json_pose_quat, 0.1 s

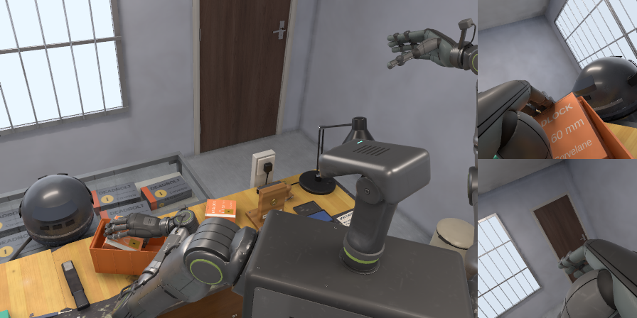R 700 -16 797, 4 91 -42, 99 3 16, 114, tips 18 -13 147, 25 124 148, 5 125 149, -15 125 145, -33 123 122. L 434 712 112, -4 59 -80, 23 -78 -59, 114, tips 17 12 146, 25 -128 147, 5 -123 149, -15 -124 145, -32 -115 127. Camera -501 81 1195, 80 21 -57, 29 -96 5
{"right": {"position": [0.700, -0.016, 0.797], "rotation": [0.335, -0.554, -0.635, -0.422], "gripper": 0.114, "thumb": [0.018, -0.013, 0.147], "index": [0.025, 0.124, 0.148], "middle": [0.005, 0.125, 0.149], "ring": [-0.015, 0.125, 0.145], "little": [-0.033, 0.123, 0.122]}, "left": {"position": [0.434, 0.712, 0.112], "rotation": [0.312, -0.943, -0.117, -0.016], "gripper": 0.114, "thumb": [0.017, 0.012, 0.146], "index": [0.025, -0.128, 0.147], "middle": [0.005, -0.123, 0.149], "ring": [-0.015, -0.124, 0.145], "little": [-0.032, -0.115, 0.127]}}

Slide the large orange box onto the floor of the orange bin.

{"left": {"position": [0.433, 0.714, 0.081], "rotation": [0.223, -0.967, -0.124, -0.008], "gripper": 0.105, "thumb": [0.017, -0.020, 0.150], "index": [0.024, -0.102, 0.153], "middle": [0.005, -0.114, 0.150], "ring": [-0.015, -0.117, 0.146], "little": [-0.033, -0.118, 0.124]}}
